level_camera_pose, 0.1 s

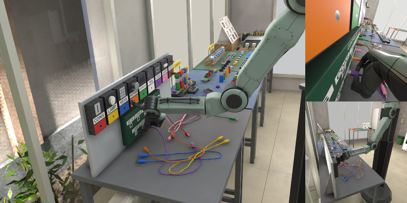R -73 654 1302, -37 89 26, 53 -3 85, 3, tips 21 40 128, 25 69 131, 8 54 75, -14 51 67. Base. Camera 1550, -3 36 93, 100 8 0
R482664576463589526553497585003t500500500i500500500m500500500r500500500 B500500500

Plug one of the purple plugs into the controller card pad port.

R481664576463589526553497585000t502512494i502487493m500500501r500500501
